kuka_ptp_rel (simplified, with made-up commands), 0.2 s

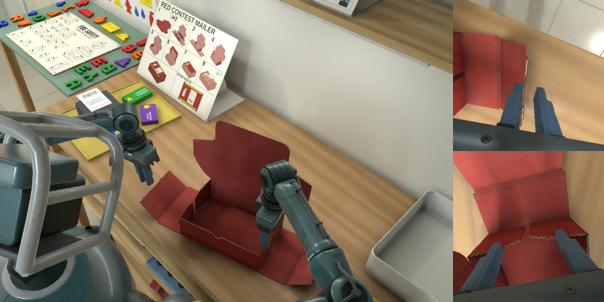R joints 72 35 -73 92 75 -96 -39, 499 -163 83, 2 0 -100, -100 -4 -2, 70. L joints 71 50 -73 99 85 -88 40, 473 219 86, 0 -16 -99, 11 98 -15, 16. Torso joints 339. Base. Camera -129 -414 997, 62 38 -69, 52 -85 0

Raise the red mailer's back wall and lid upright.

R: GRIP(71.3)
L: PTP_REL {A1 -2.42, A2 1.29, A3 0.15, A4 -2.25, A5 -0.73, A6 2.55, A7 3.21}
